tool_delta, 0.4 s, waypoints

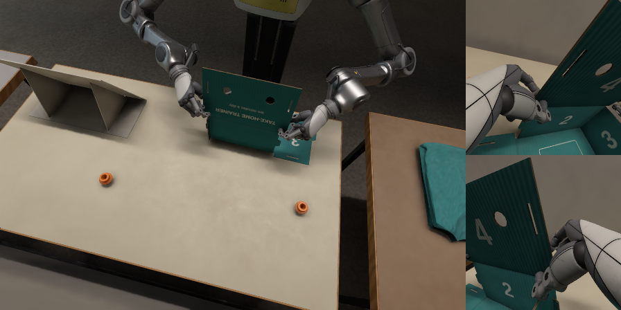R -54 629 481, 70 62 -35, -16 -34 -93, 16, tips 16 28 122, 18 74 124, 7 47 80, -11 44 72. L 174 643 439, -81 53 25, 29 -1 96, 0, tips 21 -57 118, 19 -72 121, 7 -49 68, -11 -46 60. Base. Camera 797, 3 89 46, 100 -3 0

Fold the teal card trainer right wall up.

R499500501500500500492t501505500i501495500m500500500r500500500 L497498502499500498500t500501500i500499500m500500500r500500500 B500500500
